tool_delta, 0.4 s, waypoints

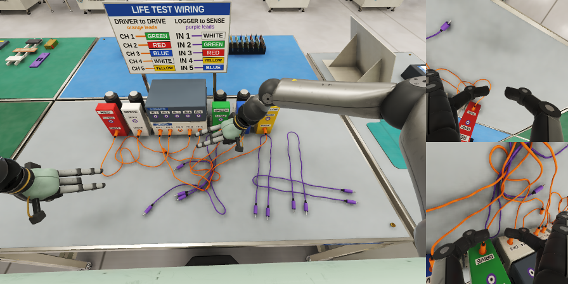R 27 619 458, -45 89 9, -88 -42 -25, 23, tips 0 -21 129, 23 101 130, 0 20 131, -23 102 129. L -426 541 219, 2 97 22, -92 11 -37, 24, tips 0 22 129, 23 -100 131, 0 -20 130, -23 -103 129. Base. Head -2 53. Camera 694, 0 80 60, 100 0 0

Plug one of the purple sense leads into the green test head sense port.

R522531496498521448501t500500500i500502499m500500500r500500501 L499500501500500500501t500500500i500498498m500500500r500501501 B500500500
